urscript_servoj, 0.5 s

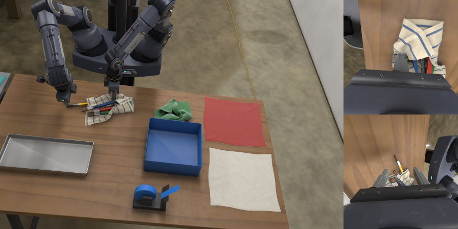R joints -2 52 13 62 -21 99 -70, 504 -157 114, -47 0 -88, -88 0 47, 70. L joints -25 43 6 110 -34 42 -26, 387 21 15, 0 0 -100, 99 11 0, 0. Torso joints 415. Base. Camera 1624 181 1248, -68 7 -73, -3 99 12
servoj([-0.0335, 0.9132, 0.2196, 1.0777, -0.3723, 1.7283, -1.2183]) # right
rq_move(92) # right
servoj([-0.4277, 0.7538, 0.1054, 1.9240, -0.5918, 0.7333, -0.4566]) # left
rq_move(255) # left
set_torso([0.415])
set_base([0.000, 0.000, 0.0000])

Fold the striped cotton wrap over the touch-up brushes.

servoj([-0.4550, 0.7365, 0.1016, 1.9822, -0.5961, 0.7043, -0.4155]) # left
rq_move(250) # left
set_base([0.000, 0.000, 0.0001])
